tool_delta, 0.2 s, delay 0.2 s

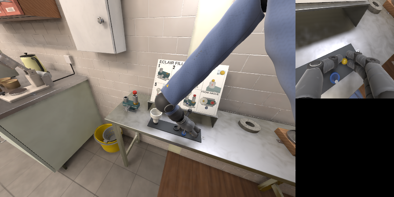R 282 538 414, 58 79 19, 55 -22 -80, 11, tips 0 -18 177, 15 13 178, -15 18 178. Camera 564, 0 57 82, 100 0 0

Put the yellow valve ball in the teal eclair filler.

R499499502500500500496t500503498i500496499m500498499
